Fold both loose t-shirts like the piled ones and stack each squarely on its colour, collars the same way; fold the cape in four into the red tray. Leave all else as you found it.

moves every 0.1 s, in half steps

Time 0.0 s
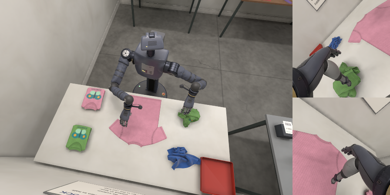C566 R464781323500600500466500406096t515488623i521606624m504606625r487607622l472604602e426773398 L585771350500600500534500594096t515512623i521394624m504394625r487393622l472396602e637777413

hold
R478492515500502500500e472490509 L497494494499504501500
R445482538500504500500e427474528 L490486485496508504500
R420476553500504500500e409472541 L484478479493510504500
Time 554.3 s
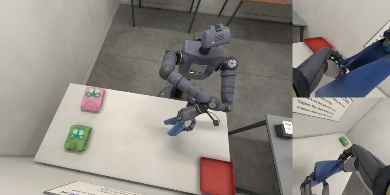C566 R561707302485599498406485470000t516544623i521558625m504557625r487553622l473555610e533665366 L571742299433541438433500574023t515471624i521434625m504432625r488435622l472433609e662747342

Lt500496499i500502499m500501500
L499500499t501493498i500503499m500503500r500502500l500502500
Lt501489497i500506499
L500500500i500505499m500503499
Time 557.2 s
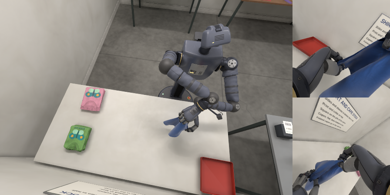C566 R564706301480598492420479443000t516544623i521558625m504557625r487553622l473555610e532658371 L575741297423543453449503586000t516457622i521443625m504442624r488445622l472444609e676744342

R513498498499478504500 L517496494499516499500
R511498497499476504500 L517496494500516497500
R511498497499476504500 L517496491500516497500
R511498497499478504500 L517494491500516497500
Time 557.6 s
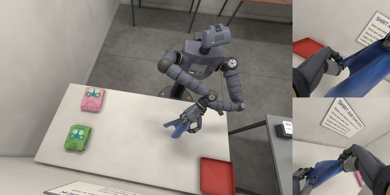C566 R567706300478597488432476431000t516544623i521558625m504557625r487553622l473555610e530658372 L578740296419544463460504592000t516457622i521443625m504442624r488445622l472444609e685741343

R513498498497478506500 L518494492501516499500
R514500497499478507500 L521494492500516500500
R514500497500478506500 L521494492499516499500
R514500497500478503500 L520494491500516497500
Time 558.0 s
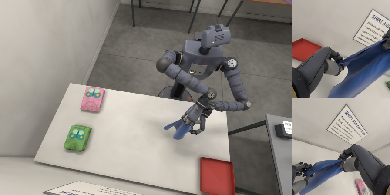C566 R570706299476596483446472421000t516544623i521558625m504557625r487553622l473555610e528658373 L582739295415545473472504596000t516457622i521443625m504442624r488445622l472444609e693738344

R513500495499476504500 L521494489500514497500e536474506
R513500495499476504500 L521494489500514497500
R514500497499478504500 L521496492500516497500
R514500497499478504500 L522494491498518496500
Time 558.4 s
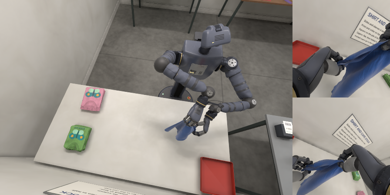C566 R572706298476595478461470413000t516544623i521558625m504557625r487553622l473555610e525658374 L586738293414547483483505598000t516457622i521443625m504442624r488445622l472444609e700733346

R515498495497480503500 L524492489496520493500
R518500495497482503500 L525490488494522492500
R518500495497482503500 L528492488494522492500
R518500495497482503500 L532490486494522492500
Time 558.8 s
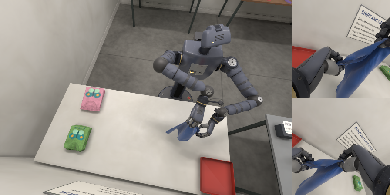C566 R576706297477594473475468409000t516544623i521558625m504557625r487553622l473555610e524659374 L592737291415552494499509600000t516457622i521443625m504442624r488445622l472444609e707726348

R520500494496482502500 L535490486494522492500
R522500494496480502500 L535488486495522490500
R522500494497482503500 L536488485494522489500e523432508
R518498495499486501500 L529488486494518492500
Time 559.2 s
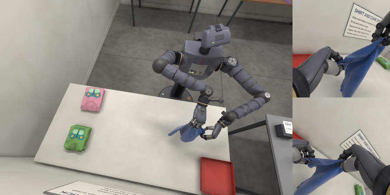C566 R581706295479592468488465407000t516544623i521558625m504557625r487553622l473555610e523660373 L600735288418558506516513598000t516457622i521443625m504442624r488445622l472444609e713714349

L515492492497510497500
R501498499499498499500
hold
hold
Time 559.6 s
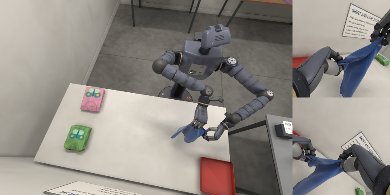C566 R582706295481592467491465407000t516544623i521558625m504557625r487553622l473555610e523661373 L602734287419559509520514597000t516457622i521443625m504442624r488445622l472444609e714711350

hold
hold
R510500498499492501500 L517496494498508496500
R521500495497484503500 L532490486494518492500
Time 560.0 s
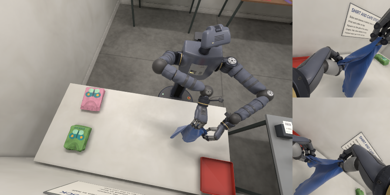C566 R583706295481592466494464407000t516544623i521558625m504557625r487553622l473555610e523661373 L603734287420560510523514596000t516457622i521443625m504442624r488445622l472444609e714710350

R525500494497482503500 L539484482493522490500
R525500494497482503500 L538484483494524492500
R524500492497482503500 L536484485494524492500
R521500492496480502500 L535484486493524490500
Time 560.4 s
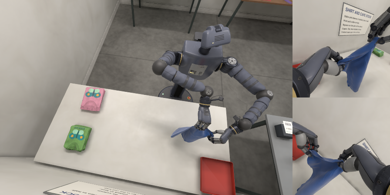C566 R588706293484591462507463408000t516544623i521558625m504557625r487553622l473555610e523663372 L612731284427565520539516590000t516457622i521443625m504442624r488445622l472444609e714713351

R521500492496480502500 L532484486493522490500e490500493
R520500494497482503500 L532486486493522490500e488496492
R521500495497482503500 L531484488493522490500e484496488
R521500495496482502500 L529484489493522490500e481492485
